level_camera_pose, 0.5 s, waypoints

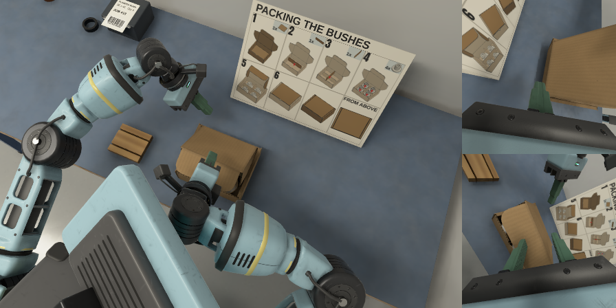R -59 802 262, 12 69 71, 44 -68 59, 50. L -67 862 441, 54 81 -23, -40 0 -92, 0. Base. Camera 990, 0 94 34, 100 0 0
R485701316512569571544432559050 L483715360554581477460500408000 B500500500

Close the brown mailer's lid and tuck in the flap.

R484701316518570569537430561055 L489726357554581478461501408000
